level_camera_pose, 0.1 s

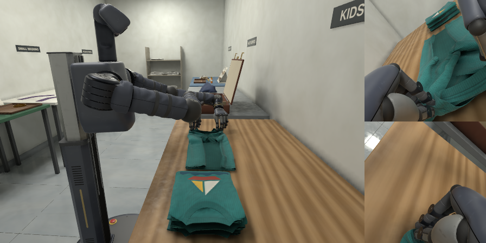R 50 410 1190, 1 100 -9, 26 9 96, 0, tips 16 40 126, 21 53 126, 5 49 126, -13 47 122, -28 49 109. L 208 410 1173, -4 93 -38, -4 38 93, 0, tips 14 -42 125, 22 -52 126, 2 -51 126, -13 -47 122, -28 -49 109. Base. Camera 443, 0 29 96, 100 2 0
R513603547501600491526509596000t500500500i500500500m500500500r500500500l500500500 L552602543496593462496538593000t500500500i500500500m500500500r500500500l500500500 B500500500

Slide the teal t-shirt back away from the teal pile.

R512603548501600491526509596000t505542477i498476489m499488493 L552603544497593462495537593000t506461478i497522490m503513493r500499500l500499500
